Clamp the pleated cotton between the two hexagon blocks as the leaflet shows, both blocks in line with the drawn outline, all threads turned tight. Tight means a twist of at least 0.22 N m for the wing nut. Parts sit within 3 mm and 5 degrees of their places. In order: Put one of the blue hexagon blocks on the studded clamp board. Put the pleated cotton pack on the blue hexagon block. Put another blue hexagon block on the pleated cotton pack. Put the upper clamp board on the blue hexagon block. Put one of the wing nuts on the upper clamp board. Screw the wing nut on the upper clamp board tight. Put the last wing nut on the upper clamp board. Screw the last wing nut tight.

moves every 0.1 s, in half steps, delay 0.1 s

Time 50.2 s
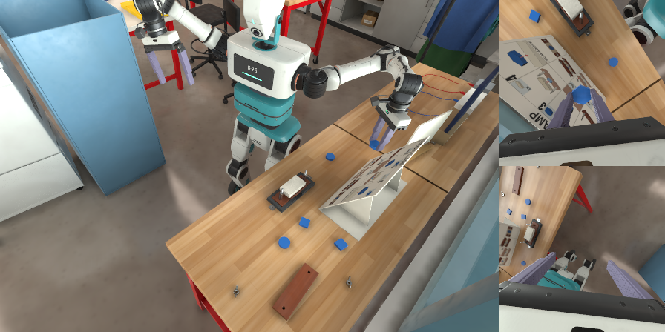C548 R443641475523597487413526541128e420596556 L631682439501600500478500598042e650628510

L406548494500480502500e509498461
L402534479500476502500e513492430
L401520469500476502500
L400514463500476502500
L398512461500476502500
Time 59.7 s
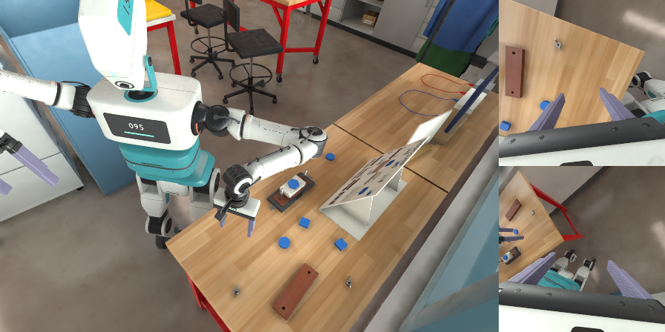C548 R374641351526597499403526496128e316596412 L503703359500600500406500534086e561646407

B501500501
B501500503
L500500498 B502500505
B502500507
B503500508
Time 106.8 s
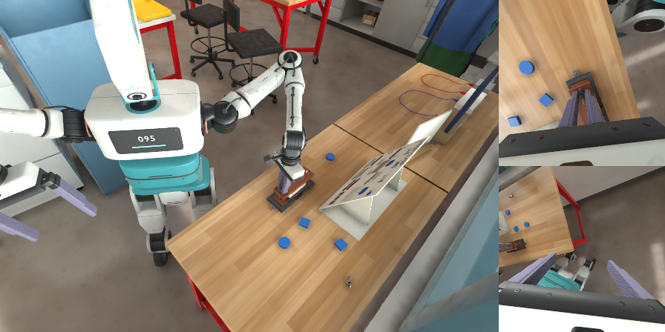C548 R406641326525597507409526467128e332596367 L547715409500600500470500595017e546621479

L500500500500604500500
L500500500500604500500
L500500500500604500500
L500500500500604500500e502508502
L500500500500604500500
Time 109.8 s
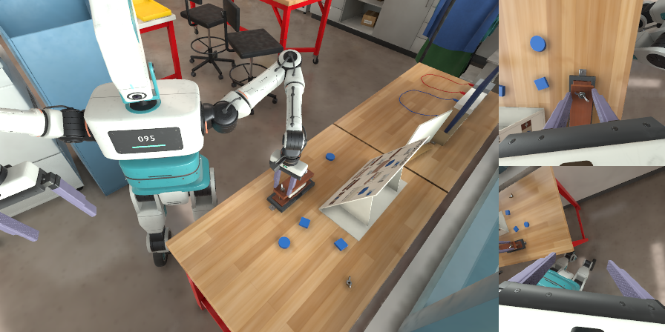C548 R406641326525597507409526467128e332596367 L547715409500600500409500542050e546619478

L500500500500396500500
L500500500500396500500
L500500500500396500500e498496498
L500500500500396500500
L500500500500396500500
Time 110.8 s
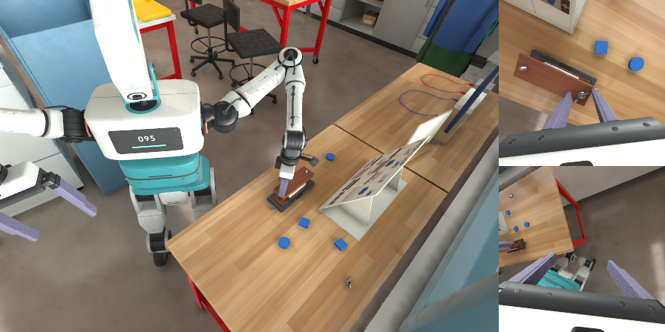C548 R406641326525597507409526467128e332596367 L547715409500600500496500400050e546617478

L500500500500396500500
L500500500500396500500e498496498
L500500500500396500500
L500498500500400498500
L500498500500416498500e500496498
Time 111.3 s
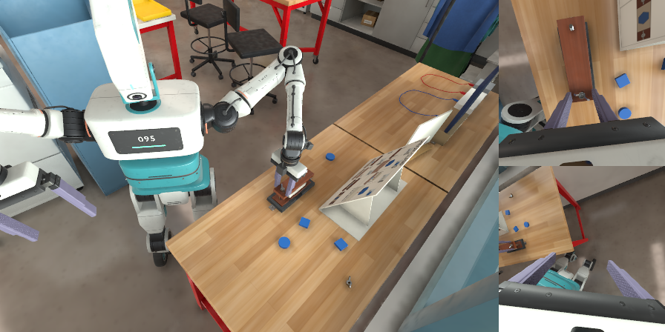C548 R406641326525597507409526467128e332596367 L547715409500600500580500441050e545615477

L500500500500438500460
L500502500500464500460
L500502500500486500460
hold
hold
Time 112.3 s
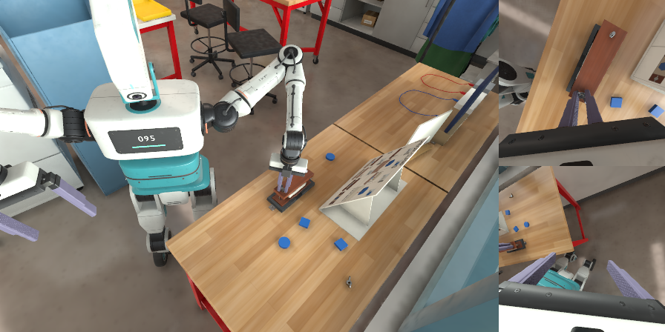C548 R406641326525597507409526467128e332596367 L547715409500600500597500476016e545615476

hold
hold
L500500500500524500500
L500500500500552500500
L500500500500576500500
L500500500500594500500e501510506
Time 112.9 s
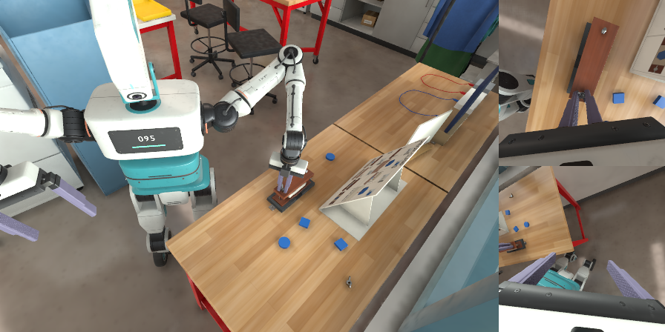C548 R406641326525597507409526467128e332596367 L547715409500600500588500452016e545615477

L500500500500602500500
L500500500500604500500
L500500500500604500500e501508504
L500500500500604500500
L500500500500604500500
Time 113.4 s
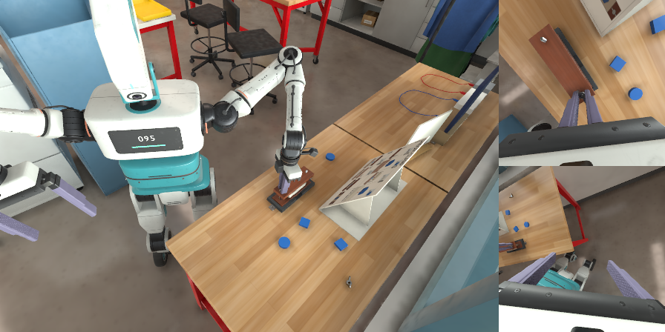C548 R406641326525597507409526467128e332596367 L547715409500600500511500401016e546617478

L500500500500604500500e500508502
L500500500500604500500
L500500500500604500500
L500500500500604500500e500506502
L500500500500602500500
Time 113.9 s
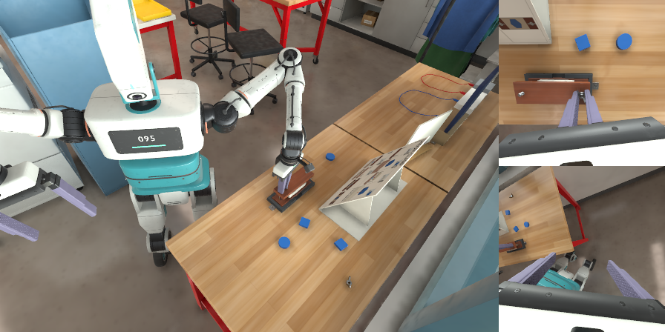C548 R406641326525597507409526467128e332596367 L547715409500600500424500435016e545618479

L500500500500604500500
L500500500500604500500e502508500
L500500500500604500500
L500500500500604500500
L500500500500604500500e502508500
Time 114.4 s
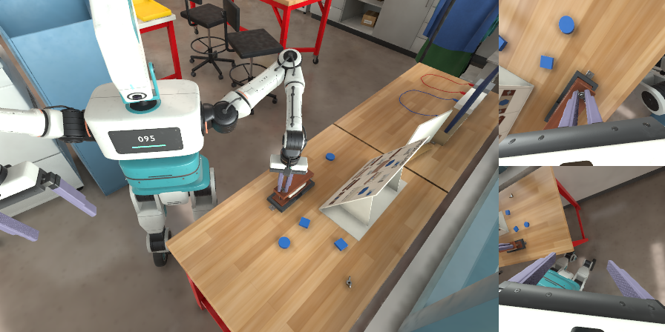C548 R406641326525597507409526467128e332596367 L547715409500600500404500527016e546619479

L500500500500604500500
L500500500500604500500
L500500500500604500500e500506502
L500500500500604500500
L500500500500604500500
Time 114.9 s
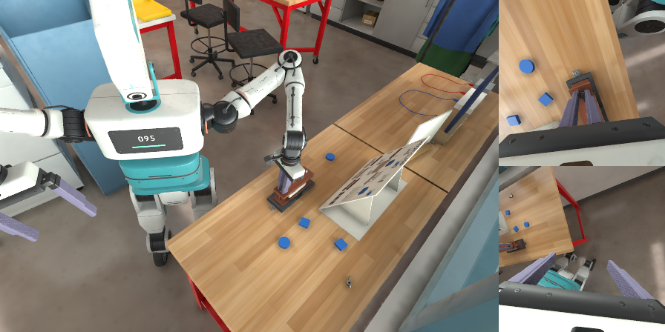C548 R406641326525597507409526467128e332596367 L547715409500600500468500595016e546621479

L500500500500602500500e502508500
L500500500500600500500
L500500500500584500500
L500500500500568500500
L500500500500560500500
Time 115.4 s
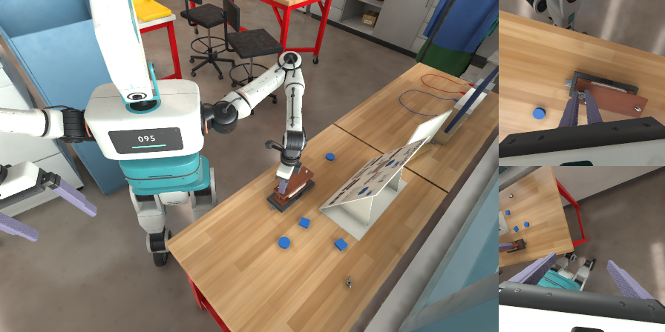C548 R406641326525597507409526467128e332596367 L547715409500600500552500585016e546622479

L500500500500556500500
L500500500500548500500e500506502
L500500498500542500500
L500500498500534500500
L500500498500524500500
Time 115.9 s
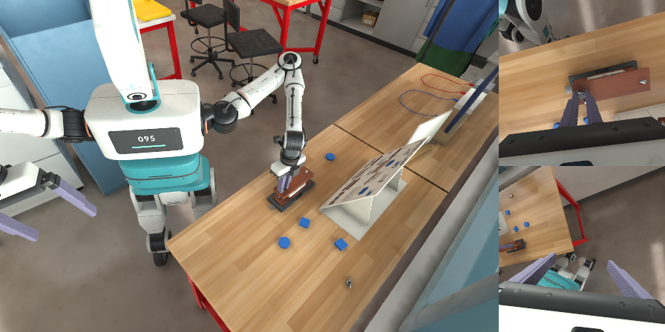C548 R406641326525597507409526467128e332596367 L546715409500600501583500556016e546622480

L500500498498514500500
hold
hold
L500500498500502500530
L500500498500500500500
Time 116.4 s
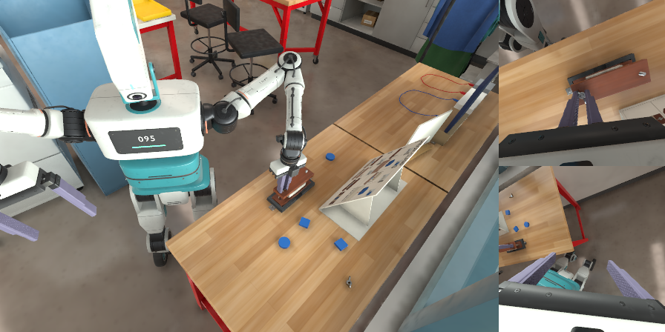C548 R406641326525597507409526467128e332596367 L546715409500600500587500550016e546622480

L502500498500498500500
hold
hold
hold
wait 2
L500480498500498500500
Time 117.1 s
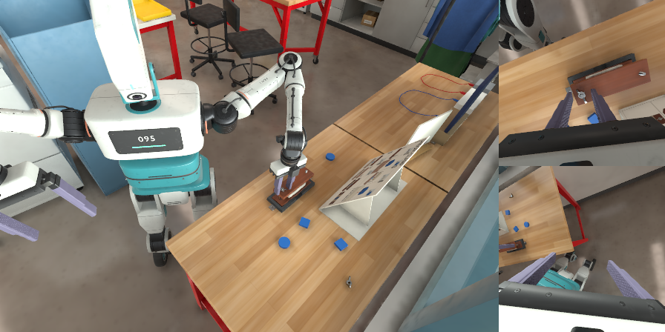C548 R406641326525597507409526467128e332596367 L547715409500600500586500551046e546622479

L504462487500490500500
L519464457498466500500
L533476427498442500500
L541488410498430500500e561532427
L544498403496426501500e558540420
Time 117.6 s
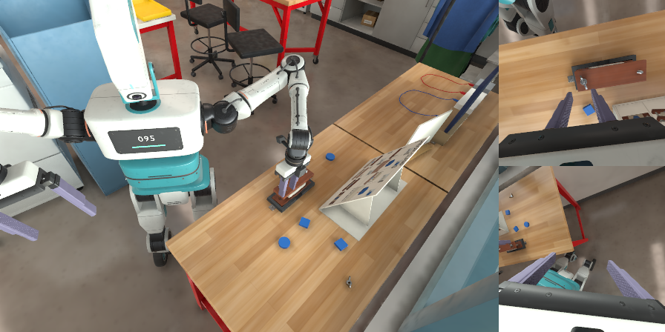C548 R406641326525597507409526467128e332596367 L551708398500600499566501575046e554626470

L546502405496424501500e548538423
L548506407496422501500e540540424
L553510408496422501500e534546423
L557512412494422503500
L561516415494422503500
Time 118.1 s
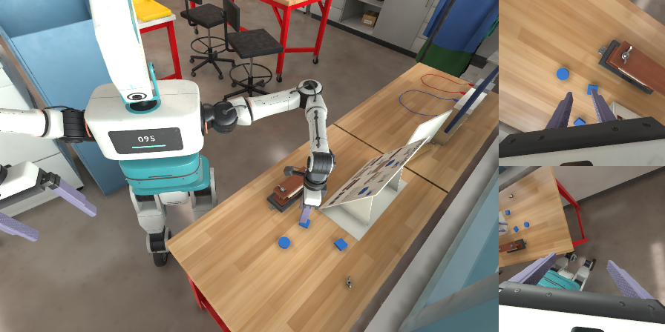C548 R406641326525597507409526467128e332596367 L564709372499600496500504600046e565638448

L566520419496422503500
L568524422496422503500
L571526426496422503500
L573526426494424503500
L573526426494424503500
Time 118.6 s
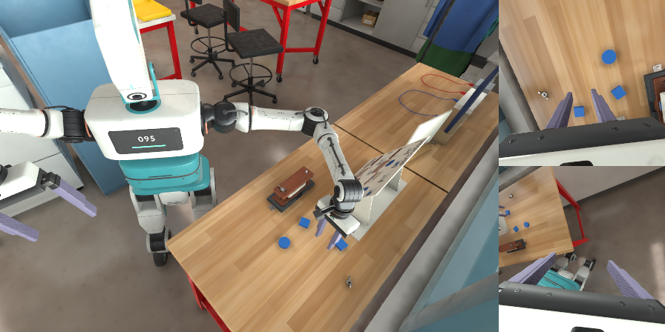C548 R406641326525597507409526467128e332596367 L582715350498600493433504574046e567651427

L575526426496424503500
L573526426496424503500e477522402
L559524430496426503500
L546518433494432503500
L527524456496454501500
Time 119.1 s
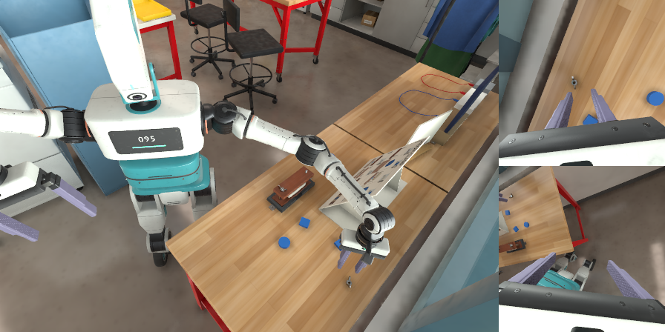C548 R406641326525597507409526467128e332596367 L598723331499599490401500512046e559657399

L514530480498480498500
L507524495
L504512499
L502504500500500498500
hold
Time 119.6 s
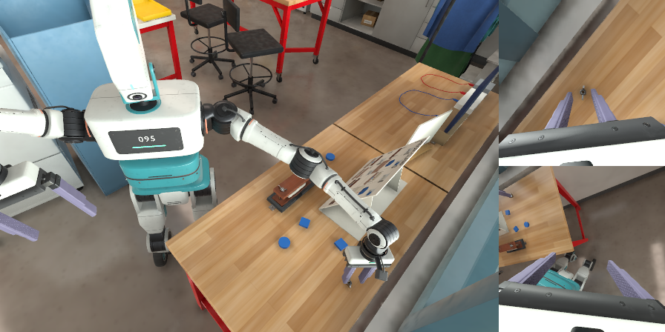C548 R406641326525597507409526467128e332596367 L601728327500599488400500498046e557659396

hold
hold
hold
L498510500500498500500
L494522501500496500500
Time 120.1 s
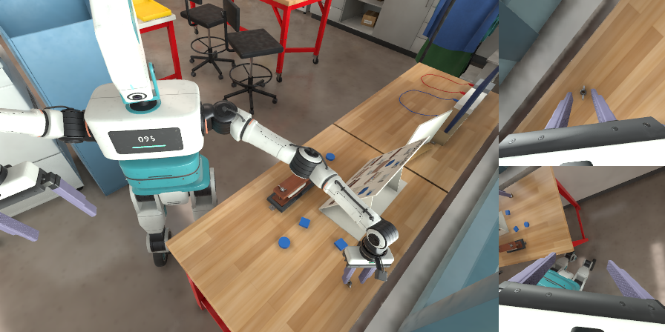C548 R406641326525597507409526467128e332596367 L601729327501599488400500497046e557659396

L494528499
L498526500
L498522500
L500516500
hold
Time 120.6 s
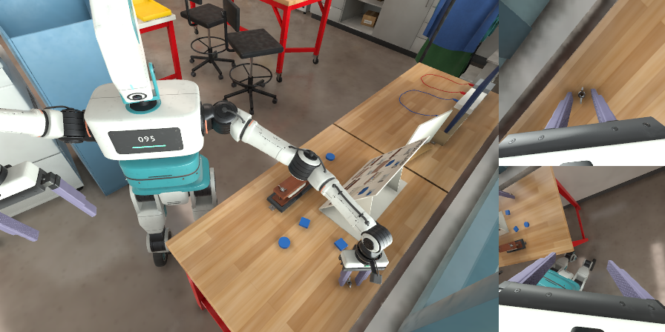C548 R406641326525597507409526467128e332596367 L600735327501599488400500496046e556662396

hold
L500500500500500500460
L500500500500498500460
L500500500500500500460
L502500500500500500460
L500500500500500500477
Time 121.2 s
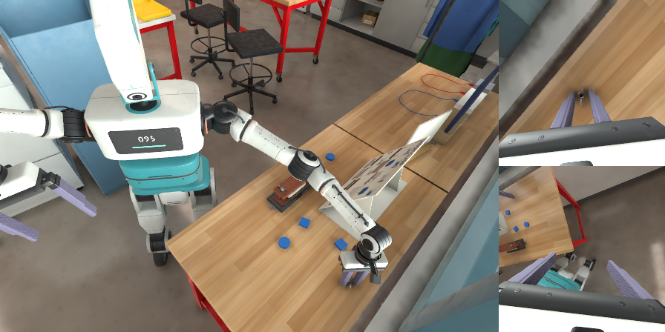C548 R406641326525597507409526467128e332596367 L600736327501599488400500495016e556662395

hold
hold
hold
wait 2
L502478500
L501456506500496500500
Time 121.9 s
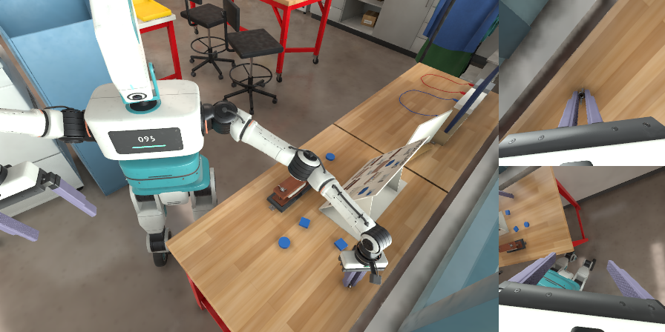C548 R406641326525597507409526467128e332596367 L600734326501599488400500495016e556661396

L500448532500478502500
L498452563503458504500
L486452580505448505500
L467452587505444505500
L459452590505444505500
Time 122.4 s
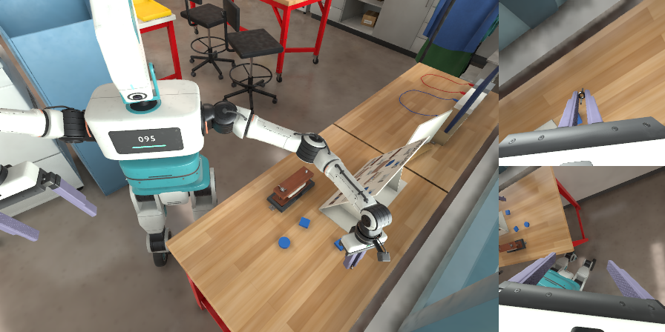C548 R406641326525597507409526467128e332596367 L597720342504600491409499459016e565656418

L460452592505444505500
L462454592505442505500
L462458594505440505500
L464464597503440504500
L469472601502440502500e481436587
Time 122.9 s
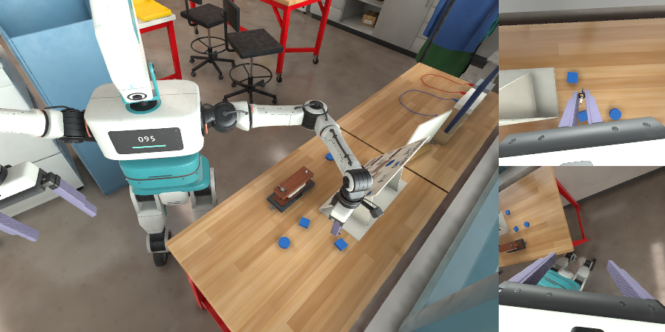C548 R406641326525597507409526467128e332596367 L587709368505600496443500418016e566640444

L473478604502440502500e473442584
L478484606502440502500e465444583
L482492607502442502500
L484496607502442500500
L486498609502442500500
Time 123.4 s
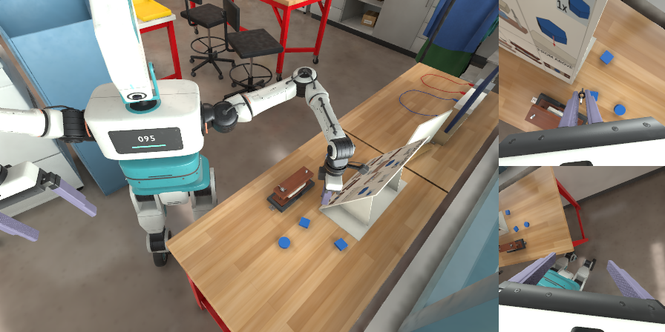C548 R406641326525597507409526467128e332596367 L582705397507600501495501400016e556624467

L486498609502444498500
L486500609502444498500e438470565
L488500606502444498500
L487500605501444496500
L487500601503448496500
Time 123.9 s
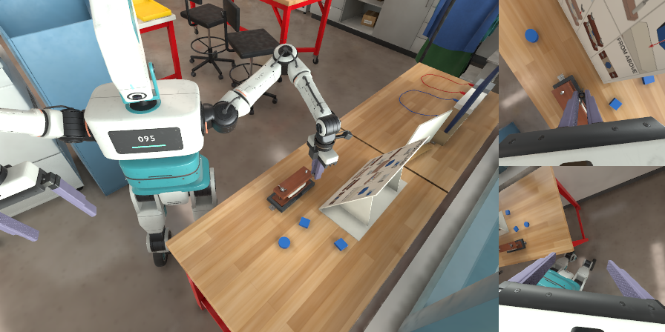C548 R406641326525597507409526467128e332596367 L579705426509599505547501412016e538615485

L492506574501462496500
L496512543502478498500
L498510518502490500500
L499504508500496500500
hold
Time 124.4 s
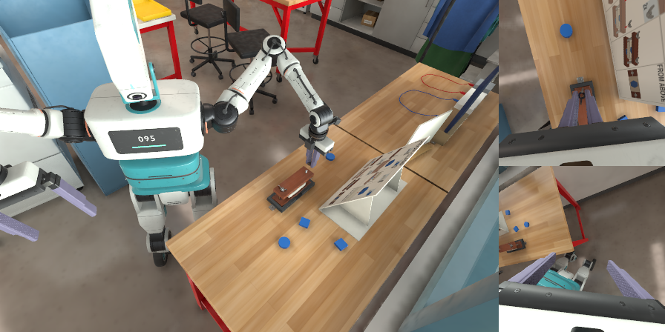C548 R406641326525597507409526467128e332596367 L578707437509599508564500423016e531612489

L500500500500500500500
hold
hold
L500500500
hold
hold
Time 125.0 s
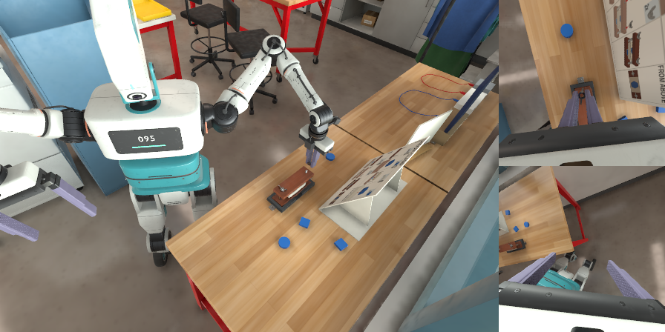C548 R406641326525597507409526467128e332596367 L577707437509599508564500423016e531612489

L495506495500486500500
L491512491500472500500
L489516489500466500500
L489516489500466500500e515504490
L491516491500474500500
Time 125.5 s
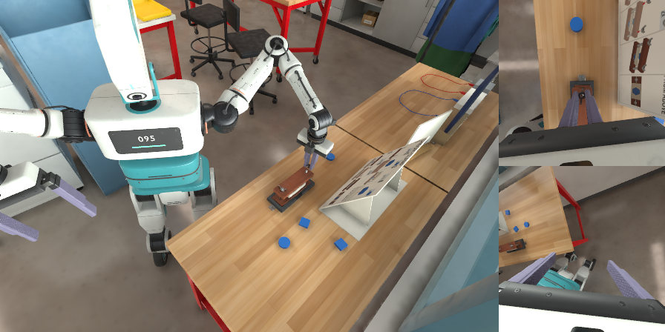C548 R406641326525597507409526467128e332596367 L575710435507599510580500440016e534612486

L493516493500484500500
L497516496500492500500
L500514500
L500512500
L500512500
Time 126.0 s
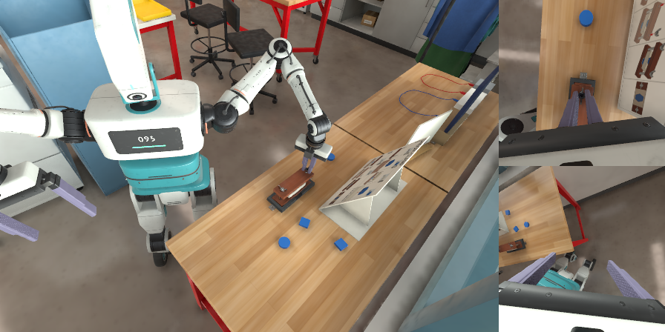C548 R406641326525597507409526467128e332596367 L574714434506599510585500447016e536613485

hold
L500506500
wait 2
L500506500500522500500
L502506500500548500500
L502506500500574500500
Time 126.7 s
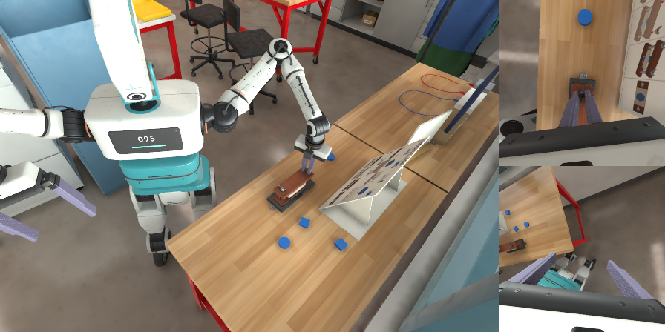C548 R405641326525597507409526467128e332596367 L574714434508599510578500438016e535613486

L502506500500588500500e481512523
L502506500500580500500
L502506500500562502534
L502506500500536502500
hold
